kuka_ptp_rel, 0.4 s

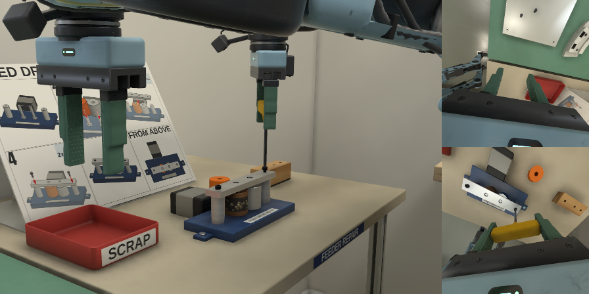R joints 129 21 -98 98 104 -86 39, 472 -54 170, 1 0 -100, 59 -81 0, 79. L joints 132 72 -98 111 -81 96 -55, 439 390 181, 1 0 -100, 100 -6 1, 50. Torso joints 434. Base. Camera 55 748 289, 53 -83 -19, -84 -54 0

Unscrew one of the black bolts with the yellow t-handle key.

R: PTP_REL {A1 -2.82, A2 0.25, A3 3.22, A4 -0.07, A5 -2.02, A6 -2.88, A7 -47.04}
R: GRIP(69.3)
L: PTP_REL {A1 -0.16, A2 -0.02, A3 -0.11, A4 -0.01, A5 -0.07, A6 -0.14, A7 0.00}
SET_torso({t1 0.9})
